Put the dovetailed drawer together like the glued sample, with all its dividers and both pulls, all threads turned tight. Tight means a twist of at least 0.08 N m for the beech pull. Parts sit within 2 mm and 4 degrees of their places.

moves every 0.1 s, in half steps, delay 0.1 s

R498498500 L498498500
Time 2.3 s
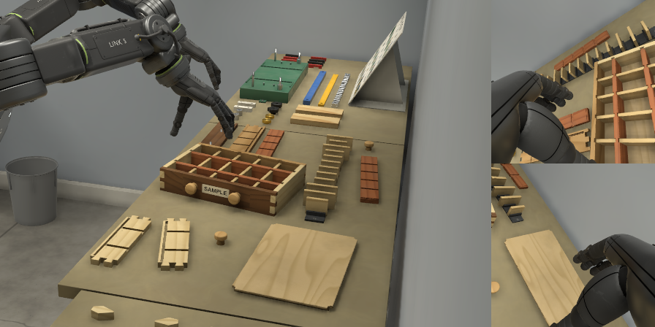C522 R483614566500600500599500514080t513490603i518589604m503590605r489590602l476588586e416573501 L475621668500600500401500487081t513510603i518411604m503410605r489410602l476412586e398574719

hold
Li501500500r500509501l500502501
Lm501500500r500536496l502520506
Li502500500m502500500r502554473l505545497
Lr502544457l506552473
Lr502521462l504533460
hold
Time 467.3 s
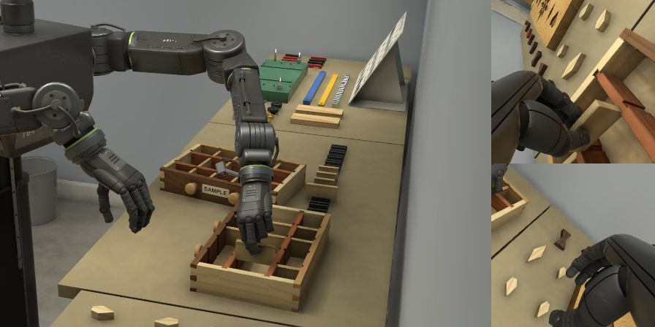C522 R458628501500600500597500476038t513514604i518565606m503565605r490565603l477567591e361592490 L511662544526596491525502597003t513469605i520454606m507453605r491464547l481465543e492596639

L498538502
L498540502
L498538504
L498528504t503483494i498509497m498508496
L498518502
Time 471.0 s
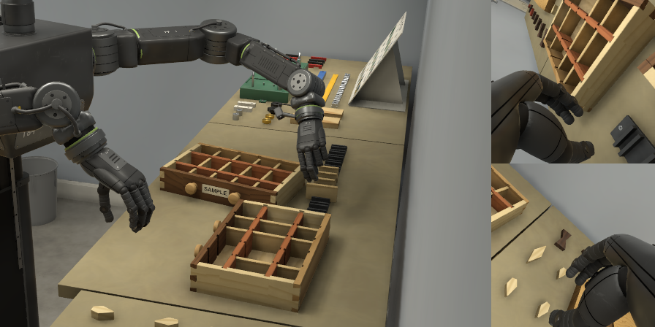C522 R458628501500600500597500476038t513514604i518565606m503565605r490565603l477567591e361592490 L545656622531595491525501597028t512481605i520440605m505441605r492466555l482467550e485600696

L536536585
L524550559
L513550534
L504542516
L500526504
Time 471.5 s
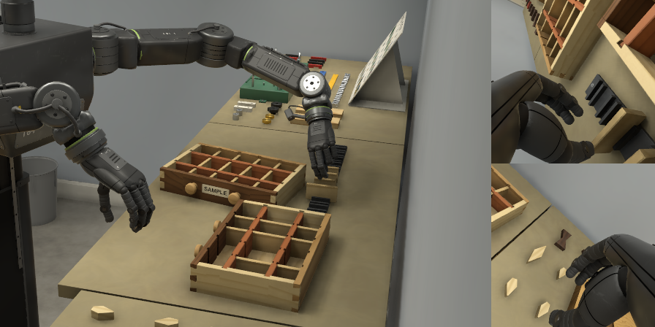C522 R458628501500600500597500476038t513514604i518565606m503565605r490565603l477567591e361592490 L552663638533594491524501597028t512481605i520440605m505441605r492466555l482467550e483604699

L496514500
hold
hold
hold
L498498500
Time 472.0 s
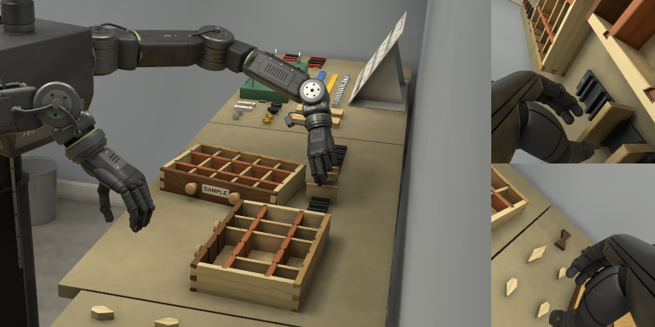C522 R458628501500600500597500476038t513514604i518565606m503565605r490565603l477567591e361592490 L552667639533594492524500597028t512481605i520440605m505441605r492466555l482467550e483605698

hold
L498498498
L498498496
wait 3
L498520500t500496499i500503500m500502500
L498540502t500494499i500505500m500504500
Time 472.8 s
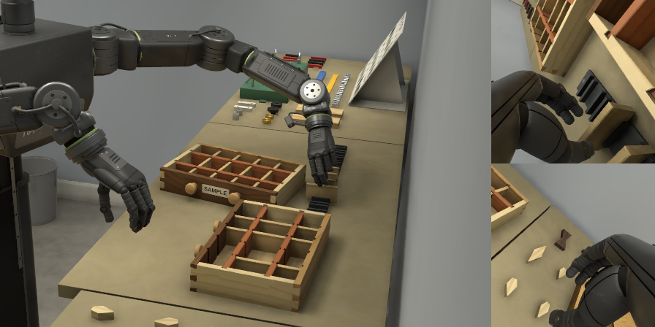C522 R458628501500600500597500476038t513514604i518565606m503565605r490565603l477567591e361592490 L552667638533594492524500597027t512481605i520440605m505441605r492466555l482467550e483605698

L498540502t500494500m500504500
Li500505500m500504500
Lt500497500i500505500m500504500
L496500500t500496500i500505500m500504500
Lt500495500i500505500m500504500
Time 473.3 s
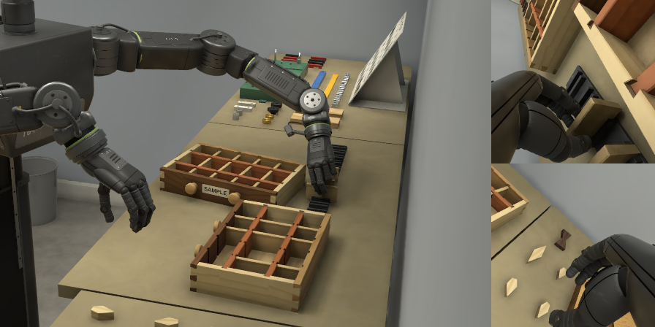C522 R458628501500600500597500476038t513514604i518565606m503565605r490565603l477567591e361592490 L553672638533594492524500597014t512474604i520448605m505447605r492466555l482467550e484607697

Li500505500m500505500
Lt500495500i500505500m500505500
L498494500i500503500m500505500
L498482500t500500499i500500499m500503500
L498466498t501493497i499504498m500502498
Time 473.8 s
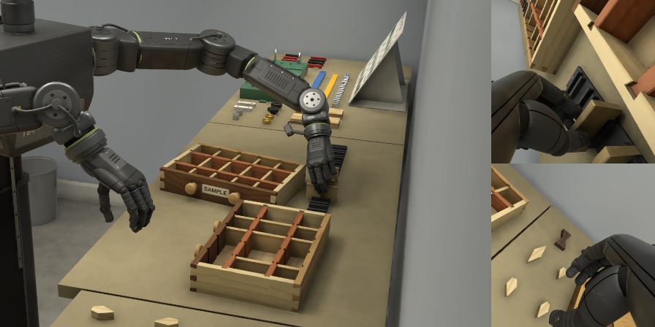C522 R458628501500600500597500476038t513514604i518565606m503565605r490565603l477567591e361592490 L552672638533594492524500597005t512470605i520452606m505452606r492466555l482467550e484607697

L494446492t501487495i499507497m500504497r500500498l500500498
L490430482t502483494i498508498m499505497l501500498
L479430459500502502500m499506497r500500497e504468498
L468438435i498508497l501500498
L456452409502502504500r500500498
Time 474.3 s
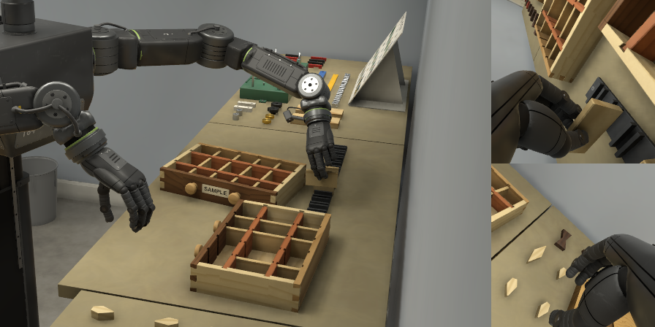C522 R458628501500600500597500476038t513514604i518565606m503565605r490565603l477567591e361592490 L551661634533594491524500597003t512468604i520453606m505452605r492466553l483467548e483604699

L447466391r500500498l500500498
L441474382500502506500
L439478378r500500498l500500498e525482449
L439480378500502506500e526480441
L439480378m500507497r500500498l500499498e526476435
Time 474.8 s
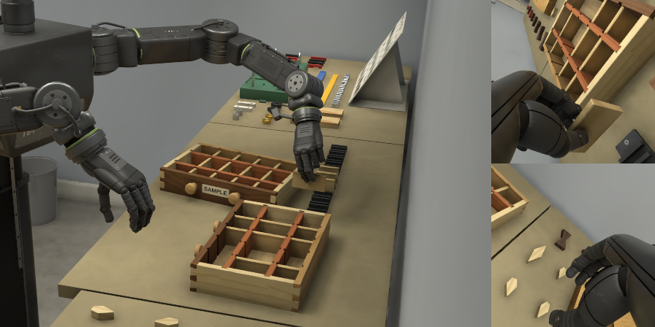C522 R458628501500600500597500476038t513514604i518565606m503565605r490565603l477567591e361592490 L540655612530595492525500597003t512469604i520453605m505452605r492466550l482467545e486599693

L439480376500502506500e526474425
L439480376
L439478376500502504500r500499498l500499499
L439478378498502504500
L439480378498504506500e515482404
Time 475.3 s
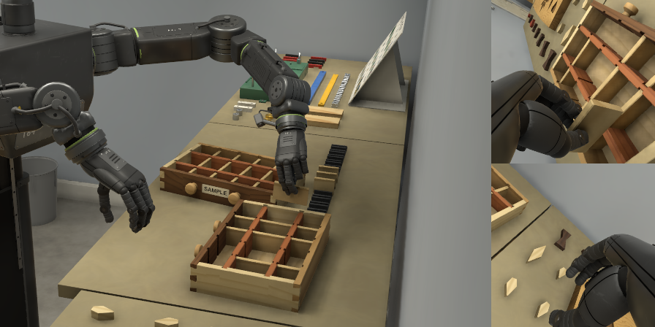C522 R458628501500600500597500476038t513514604i518565606m503565605r490565603l477567591e361592490 L528651586526596493526500597003t512469604i520453605m505452605r492466548l482465543e492594678

L441482380e511484400
L445492387500502504500e505486402
L449506399500502504500r500499500e502498408
L460526425e500510426
L471542449
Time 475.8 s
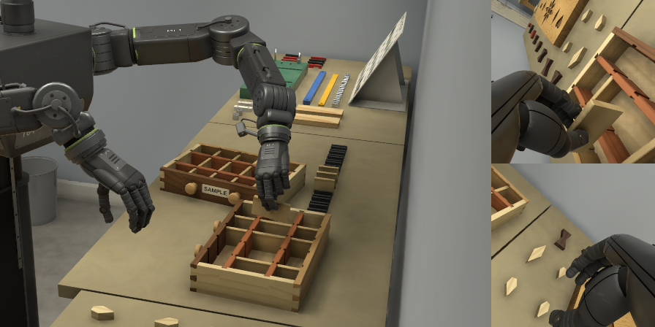C522 R458628501500600500597500476038t513514604i518565606m503565605r490565603l477567591e361592490 L517650562523597492528501596003t512469604i520453605m505452605r492465547l482465543e494591658

L483546472
L492542490
L498526498
L498514502
hold
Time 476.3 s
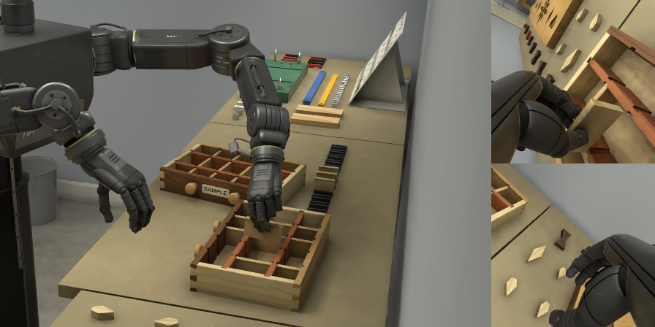C522 R458628501500600500597500476038t513514604i518565606m503565605r490565603l477567591e361592490 L515658557522597492528501596003t512469604i520453605m505452605r492464547l482465543e494594651

hold
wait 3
L500498504
L500498506
hold
hold
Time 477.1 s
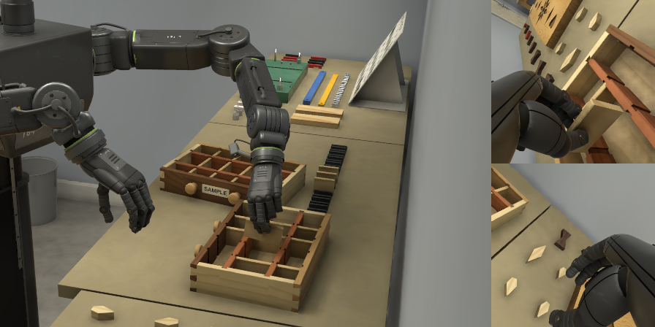C522 R458628501500600500597500476038t513514604i518565606m503565605r490565603l477567591e361592490 L515658557522597492528501596003t512469604i520453605m505452605r492464547l482465543e494595651

hold
hold
L498502504494498500500
L498506506488496498500
L498508506488496500500
L498510506
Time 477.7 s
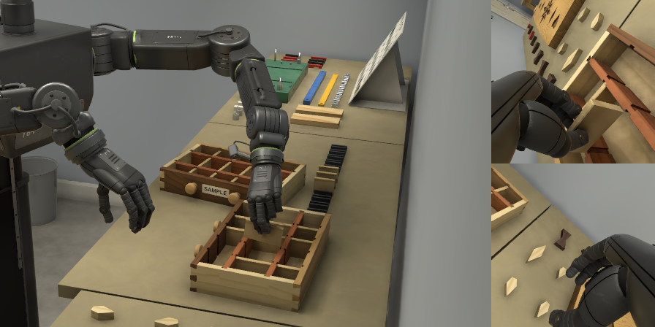C522 R458628501500600500597500476038t513514604i518565606m503565605r490565603l477567591e361592490 L515659558523597489527505596003t512469604i520453605m505452605r492464547l482465543e494595653

L498510504498498504500
L500510502
L500508500500500502500
L500504500498500498500
L500504502498500492500
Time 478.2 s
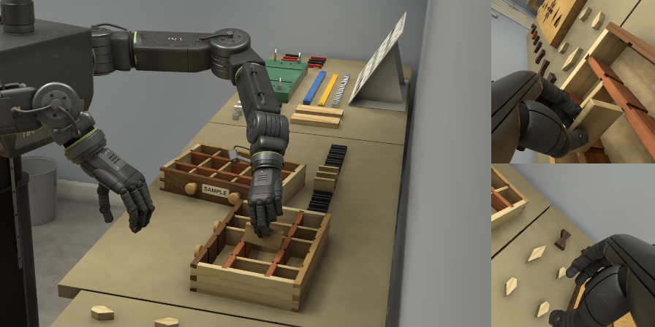C522 R458628501500600500597500476038t513514604i518565606m503565605r490565603l477567591e361592490 L515661558521597487526507596003t512469604i520453605m505452605r492464547l482465543e494598654

L498504504496500488500
L496504504496500484500
L494504504494500482500e498472498
L492504504
L494504504
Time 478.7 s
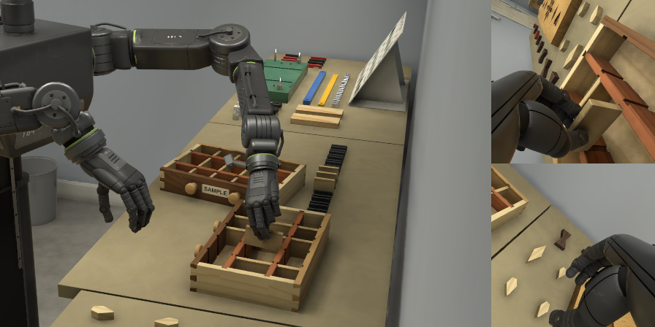C522 R458628501501600500597500476038t513514604i518565606m503565605r490565603l477567591e361592490 L515662558530594484527507596003t512469604i520453605m505452605r492464547l482465543e494595654

hold
hold
L498500502t502486495m499508496
hold
hold
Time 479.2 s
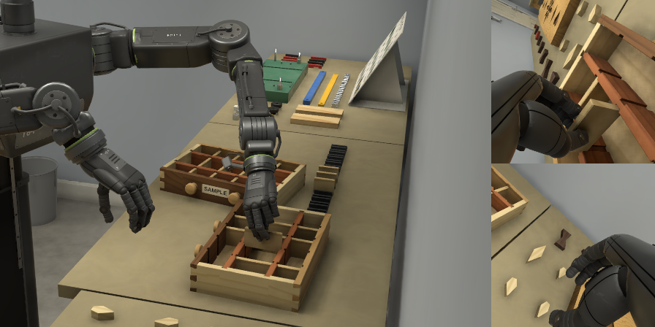C522 R458628501500600500597500476038t513514604i518565606m503565605r490565603l477567591e361592490 L515662558532593484527508596003t512469604i520453605m505453605r492464547l482465543e494593654

hold
L498506502
L498514502
L498528502
L496538502502500498500
L496542502
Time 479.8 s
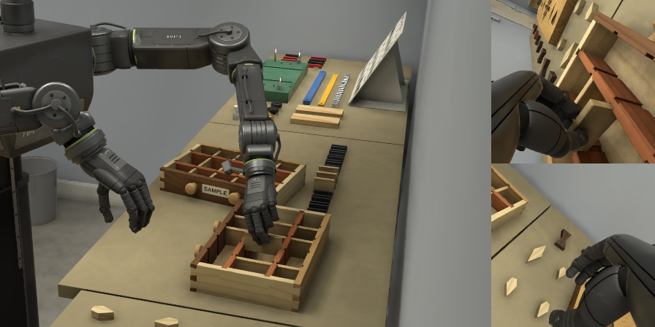C522 R458628501500600500597500476038t513514604i518565606m503565605r490565603l477567591e361592490 L515665558532593484527508596003t512469604i520454605m505453605r492464547l482465543e494595653

L496538502
L498526502
L498518502
hold
hold
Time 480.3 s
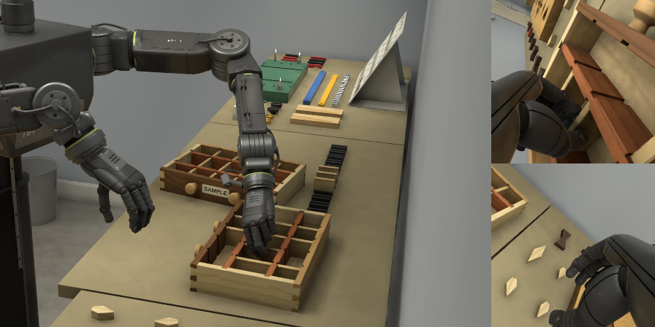C522 R458628501500600500597500476038t513514604i518565606m503565605r490565603l477567591e361592490 L515672558532593485527507596003t512469604i520454605m505453605r492464547l482465543e494598651

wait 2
Lt501493498i499504499m500504498
L500504504t500499500i500499500m500500501
L498502504t500501500m500499500
Lt500501500i500498500m500498500
L498498502t500502500i500498500m500498500
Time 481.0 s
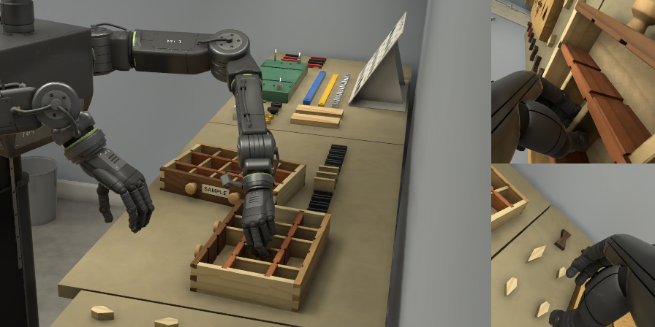C522 R458628501500600500597500476038t513514604i518565606m503565605r490565603l477567591e361592490 L515672558532593485527507596006t511470605i520452606m505452606r492464547l482465543e494598651

L498494502t500503500i500497500m500497500
L498480502t501508500i500491500m500492500r500500501l500501501
L498464504t501508500i500490500m500491500r500501505l500502504
L502444510l500501504
L507430522r500501503e499466532
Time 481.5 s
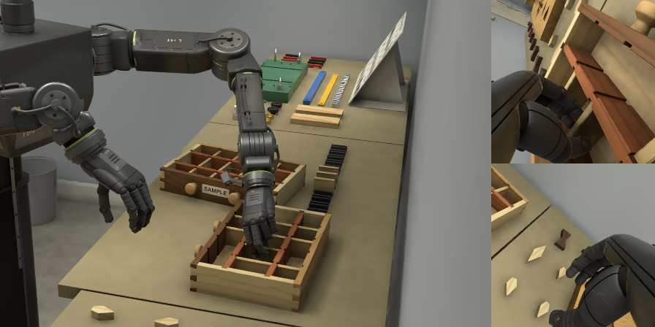C522 R458628501500600500597500476038t513514604i518565606m503565605r490565603l477567591e361592490 L515670558532593485527506596020t512477605i520444605m505444605r492465549l482466544e494597652

L517434544i500499500m501499500r500500502l500500501e499472550
L528448569t500501500l500500501e500488566
L541470595502500500500r500501503l501501503e496504588
L549488615e493518598
L555498627504498500500r500500502e487524602
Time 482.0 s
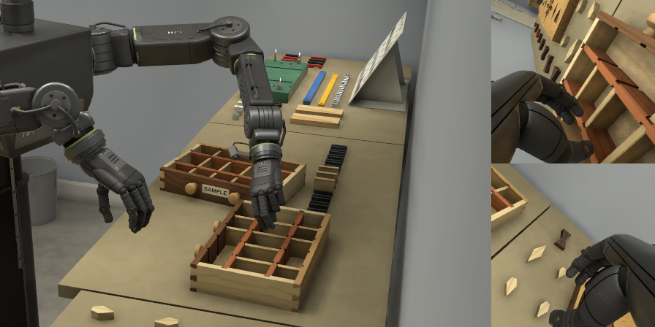C522 R457628501501600500597500476038t513514604i518565606m503565605r490565603l477567591e361592490 L519659567533593485527506596027t512480605i520441605m506441605r492466553l482467548e494593663

L558504630e483524597
L558504632504498500500
L558504630
L558504630504498500500
L558504630
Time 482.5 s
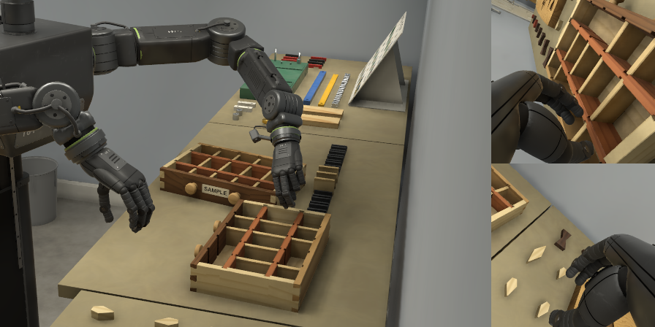C522 R458628501500600500597500476038t513514604i518565606m503565605r490565603l477567591e361592490 L531659593533594487526504596027t512480605i520441605m506441605r492466555l482467550e490597684

L558504630504498500500
L558506630e475512551
L558506630504500500500e479508539
L558504630504500500500
L557506628504498500500
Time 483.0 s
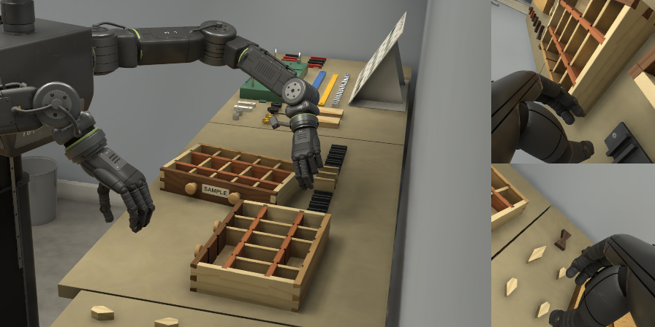C522 R458628501500600500597500476038t513514604i518565606m503565605r490565603l477567591e361592490 L543660620533594489525503597027t512480605i520441605m506441605r492466555l482467550e484601696

L555508625
L547516607
L536522587
L524526557504500498500
L513524534
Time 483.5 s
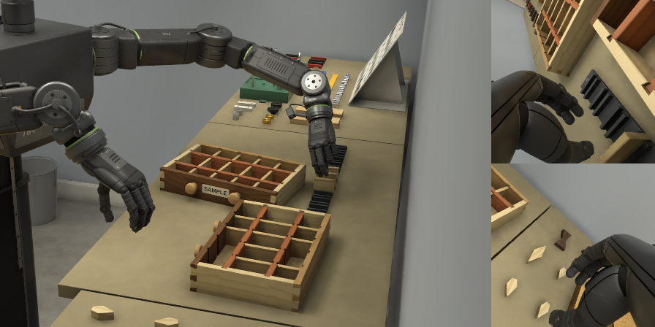C522 R458628501500600500597500476038t513514604i518565606m503565605r490565603l477567591e361592490 L553663644533594490524501597027t512480605i520441605m506441605r492466555l482467550e482604700

L504516514
hold
L498502502500498500500
hold
hold
